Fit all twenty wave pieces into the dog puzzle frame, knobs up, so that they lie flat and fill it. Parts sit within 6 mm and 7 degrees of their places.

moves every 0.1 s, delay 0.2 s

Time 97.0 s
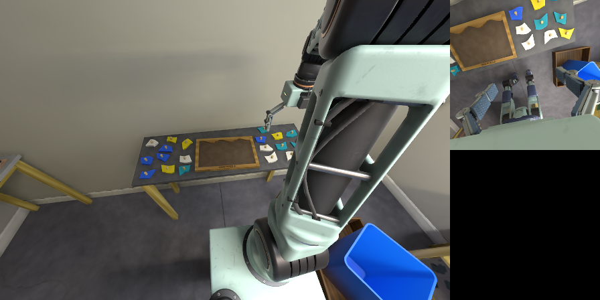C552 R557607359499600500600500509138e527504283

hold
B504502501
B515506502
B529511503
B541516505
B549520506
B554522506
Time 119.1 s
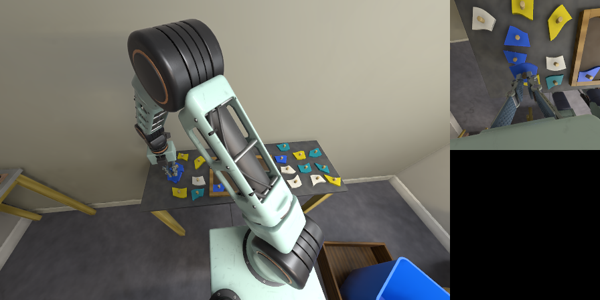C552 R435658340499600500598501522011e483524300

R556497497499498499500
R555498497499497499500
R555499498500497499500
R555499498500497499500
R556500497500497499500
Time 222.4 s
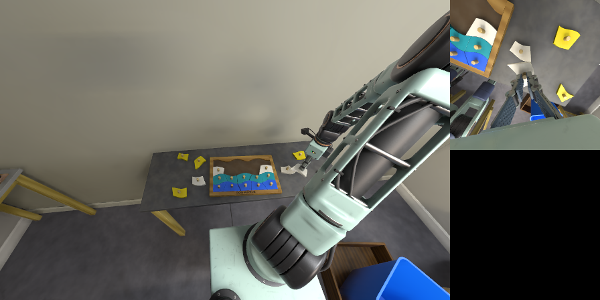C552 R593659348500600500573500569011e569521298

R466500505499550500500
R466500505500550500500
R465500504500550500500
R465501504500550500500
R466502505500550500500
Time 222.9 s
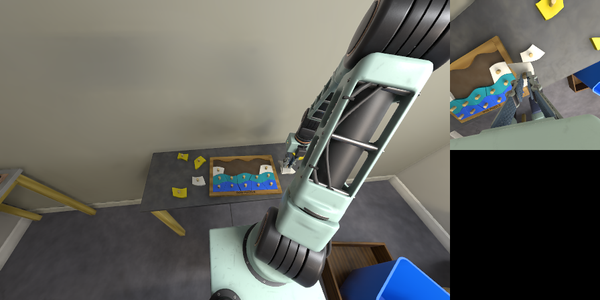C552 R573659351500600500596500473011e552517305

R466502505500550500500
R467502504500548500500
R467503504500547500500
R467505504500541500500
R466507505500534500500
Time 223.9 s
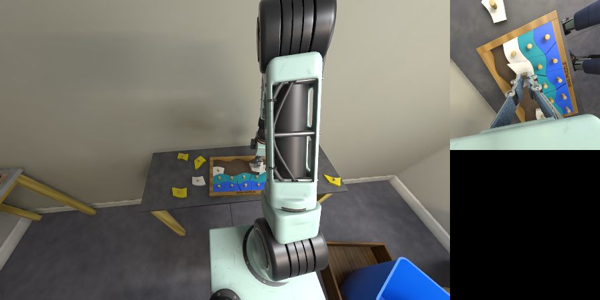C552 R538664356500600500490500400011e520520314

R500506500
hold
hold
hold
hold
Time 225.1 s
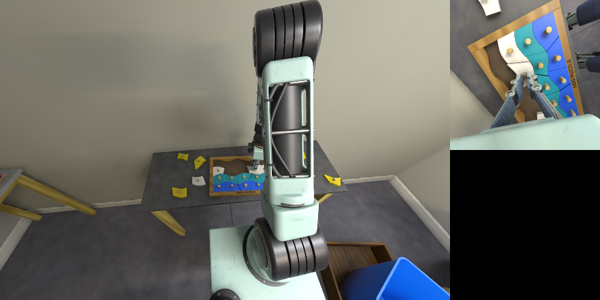C552 R536671356500600500488500401011e520523319

R501505499
R500504499
R500502499500501500500
hold
hold
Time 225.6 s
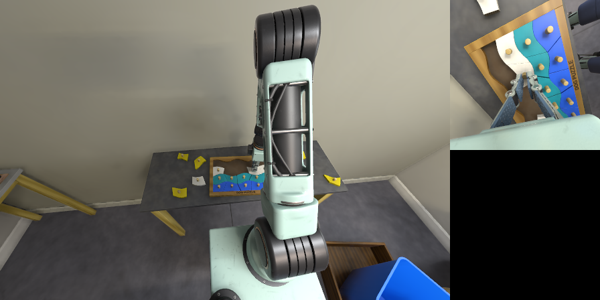C552 R536674356500600500488500401011e521525320

R500502499500500500510
hold
hold
hold
R500495500500500500507
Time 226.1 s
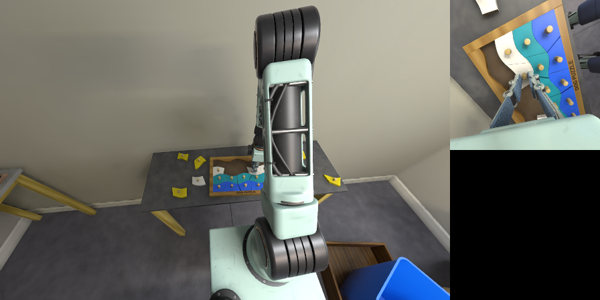C552 R536674355500600500488500401021e521525321

R500489501
R504483501
R510480501
R522481502500498500500
R536487503500497500500
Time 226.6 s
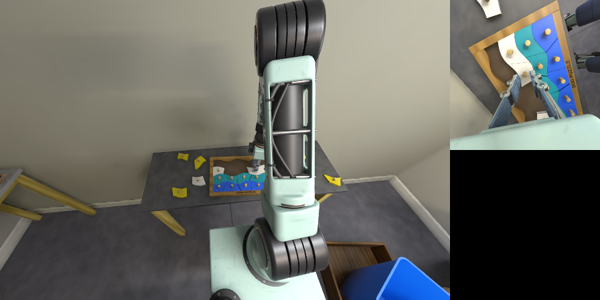C552 R537669356500600500488500401028e520523318

R547493504500496500500
R551496505500495500500
R552499505500495500500e534506504
R552502504500495500500
R550504504500495500500
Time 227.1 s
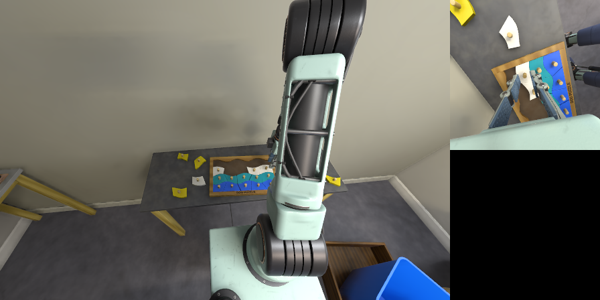C552 R557664357500600500494500400028e531521316

R543507504500495500500
R533509503500496499500
R519511502500496499500
R508509501
R503506501501498500500
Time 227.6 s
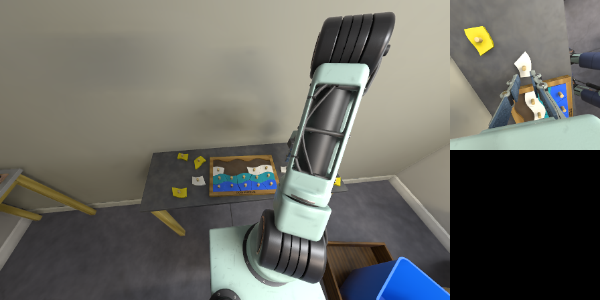C552 R581666359500600499503499400028e547526319

R501503500
hold
hold
hold
hold
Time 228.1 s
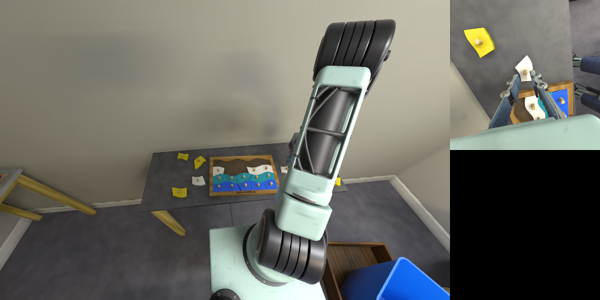C552 R583669359500600500506500400028e550528320

hold
R499505500
R499510500
R499513500
R499514500500500500493
R499512499
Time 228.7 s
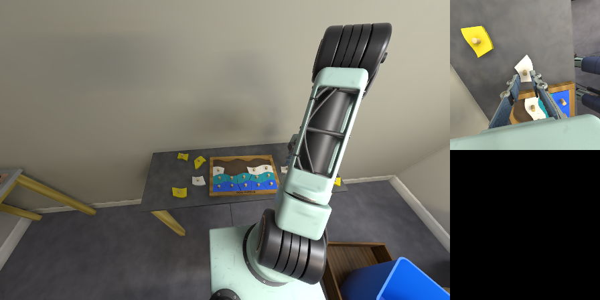C552 R583672359500600500506500400028e550529321

R500508500
R500504500
R500502500
hold
R500500500500500500485
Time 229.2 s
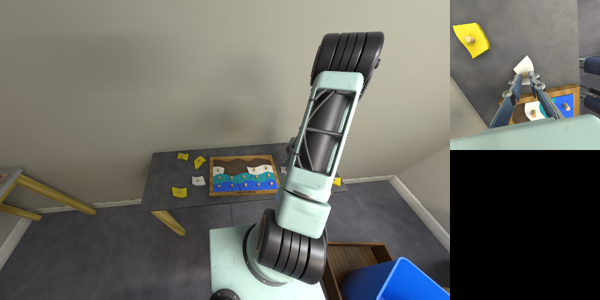C552 R583677359500600500506500400021e552533324

hold
hold
hold
hold
hold
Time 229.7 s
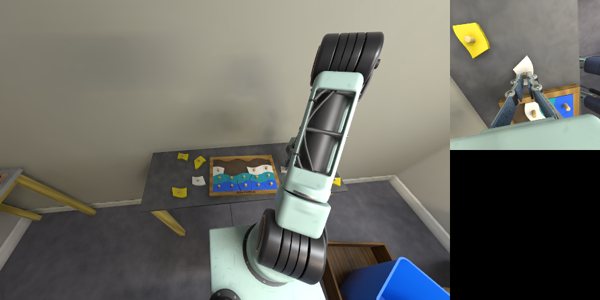C552 R583677359500600500506500400011e552533324

hold
hold
R500493500
R499484500
R493475499
R484470499
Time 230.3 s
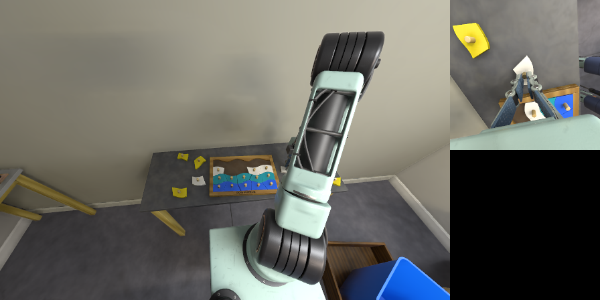C552 R583676359500600500506500400011e551532323

R470472498
R458477498499501500500
R452485497499502499500
R449490497499502500500
R449495496500502500500
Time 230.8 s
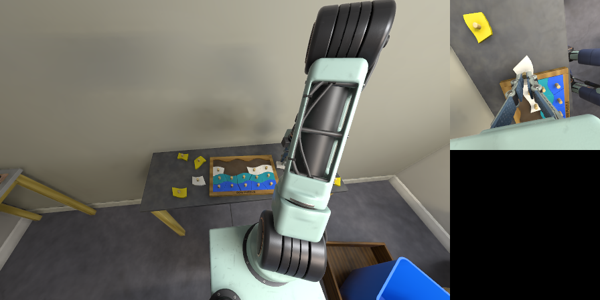C552 R573663359500600500506500400011e540522316

R448497497500502501500
R448499497500502501500
R447500497500502500500
R448501497500502500500
R448502496500502501500
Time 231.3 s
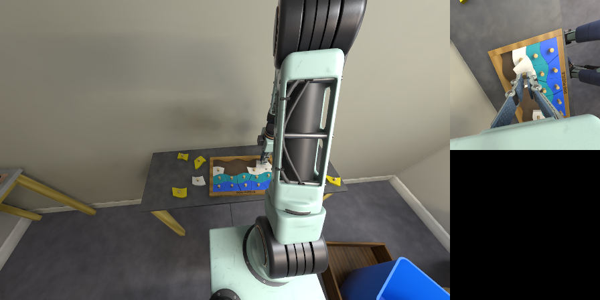C552 R545659357500600500502500400011e524517310

R449505497500502501500
R450508497500502501500
R455513498
R464516498
R479517498
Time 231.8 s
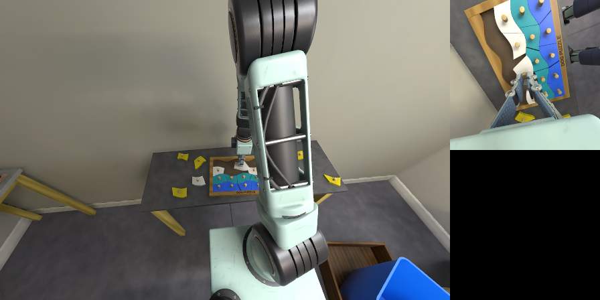C552 R514661355500600500498500400011e509517308

R492515499
R499510500
R500505501500501500500
R500502500
hold
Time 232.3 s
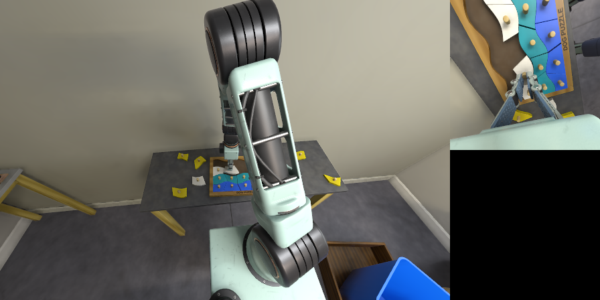C552 R504669355500600500497500400011e503522312

hold
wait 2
R500502500
R499504500500499500500
R498505500
R499505500
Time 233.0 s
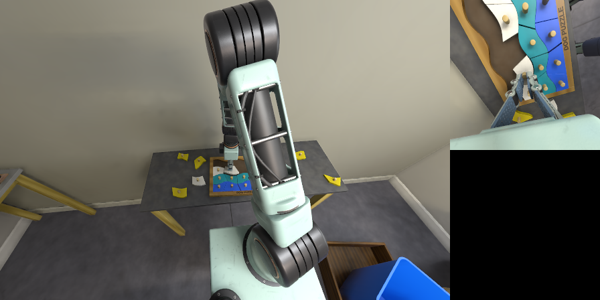C552 R504670355500600500497500400011e502523313

R499506499
R499506498
R499505498
R499504499
hold
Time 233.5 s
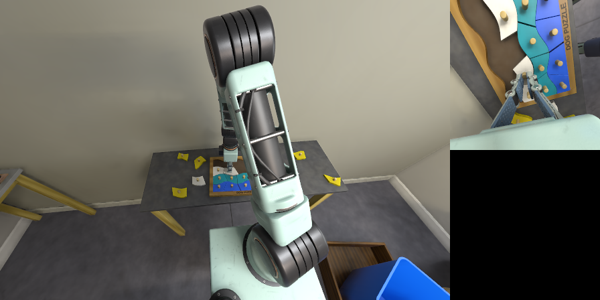C552 R503673354500600500498500400011e502525315

hold
hold
R499501500500500500510
hold
hold
hold
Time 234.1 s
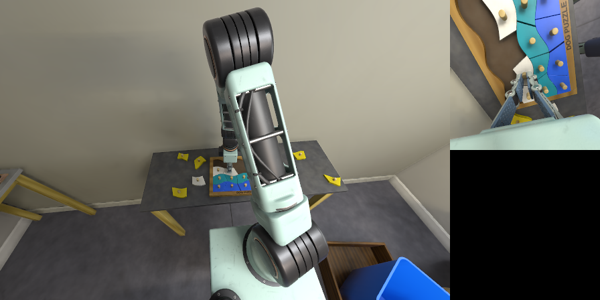C552 R503674354500600500498500400011e501525315

R500497500500500500507
R500490500
R498484499
R493481498
R482482495500499500500
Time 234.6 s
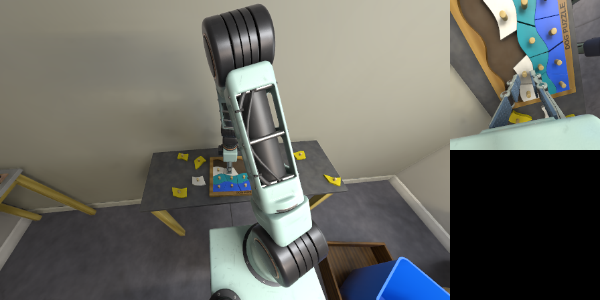C552 R502671354500600500498500400028e501524314

R468486491500498500500
R458492488500498500500
R453496487500498500500
R452499487499498500500
R452502486499498500500
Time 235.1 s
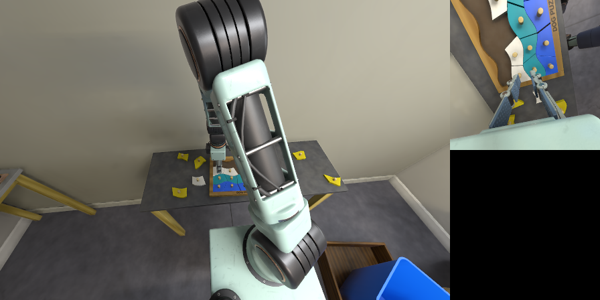C552 R487664350500600500500500400028e496520304

R456505487500498500500
R462507489500497500500
R472509493
R484511496500498501500
R493509498
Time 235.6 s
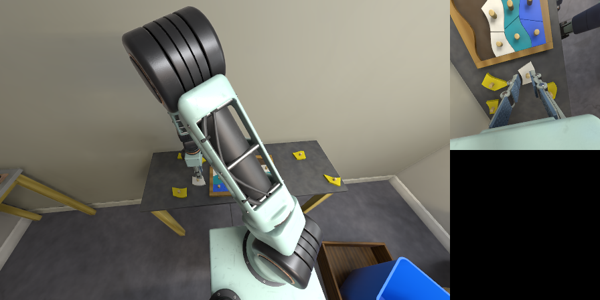C552 R465665344501600500504500400028e482523298

R498506499
R500503500
hold
hold
hold
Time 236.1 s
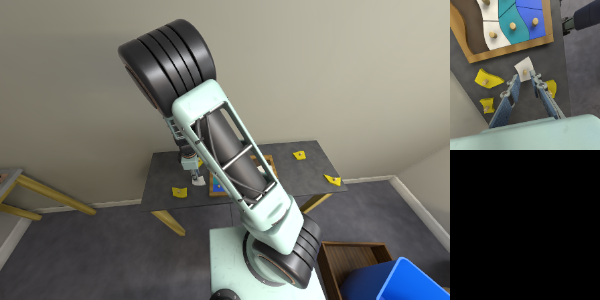C552 R461669343500600500506500400028e479526299

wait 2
R500504500
R499509500
R499513500
R499514499500500500493
R499512500
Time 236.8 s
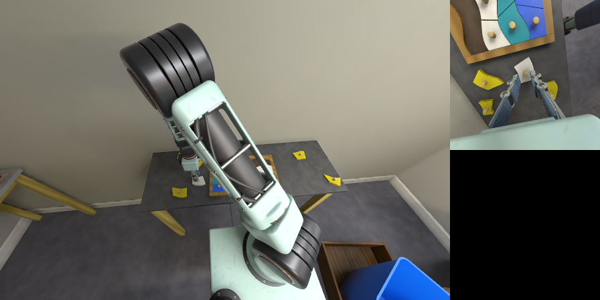C552 R461672343500600500506500400028e479527300

R499508500
R500504500
hold
hold
R500500500500500500486
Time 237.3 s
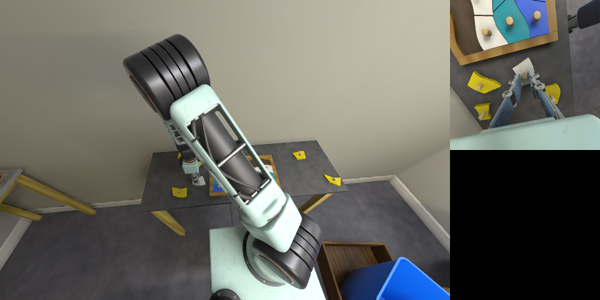C552 R460677342500600500506500400021e477530303

hold
hold
hold
hold
hold
R500500500500500500495
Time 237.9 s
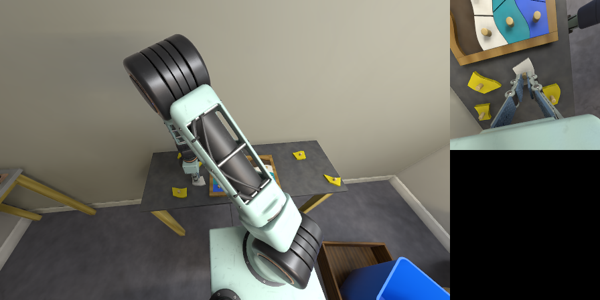C552 R460677342500600500506500400012e477530303

hold
hold
R500492500
R501483501e509489494
R505476501500499500500
R511474502500497500500
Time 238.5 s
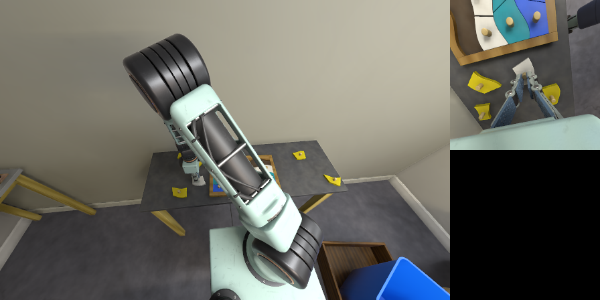C552 R461677342500600500506500400011e477530302

R517476504500491500500
R521482506500483500500
R523488506499471500500
R525491506499461500500
R527493506500454500500
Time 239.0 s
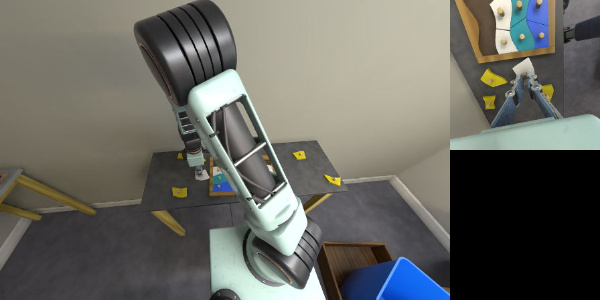C552 R467663344500600500520500402011e487521299

R527495507500450500500
R526496507500447500500
R526498507500448500500
R527499507500447500500
R528499507500446500500
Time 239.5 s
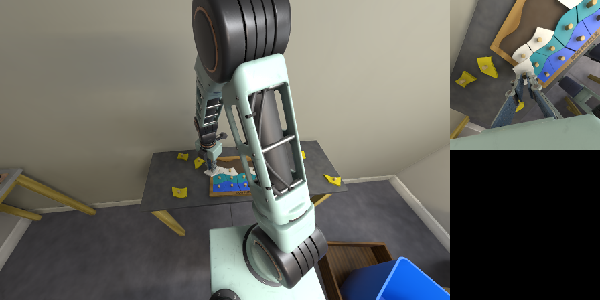C552 R480660347500600500582500443011e502517304

R527500507500447500500
R527500507500447500500
R526501506500448500500
R527501506500447500500
R527502507500447500500
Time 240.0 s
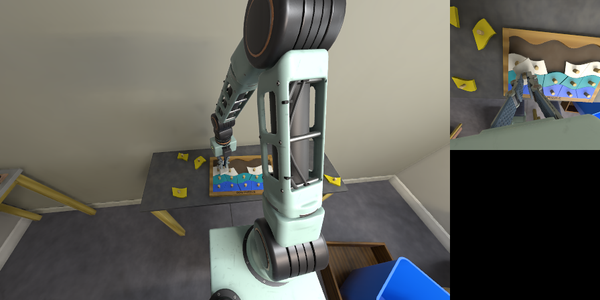C552 R497660351500600500588500547011e518516308

R527503507500449500500
R527505507500455500500
R526506507500463500500
R524509506501473500500
R522513505501484500500
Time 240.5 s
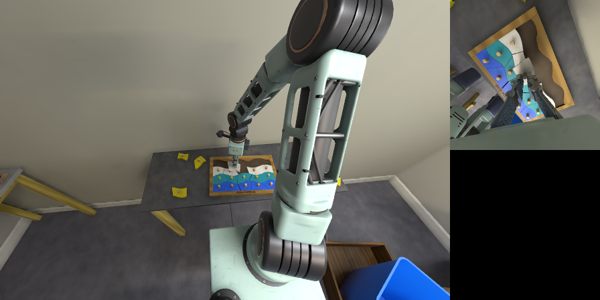C552 R512661355500600500514500599011e535518312

R515516503500492500500
R506516502
R501511500
R500506500
hold
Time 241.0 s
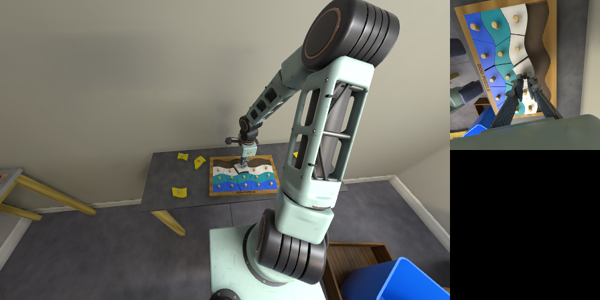C552 R521668357500600499485500599011e542523317

hold
hold
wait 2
R500501501
R499502502
R499504502
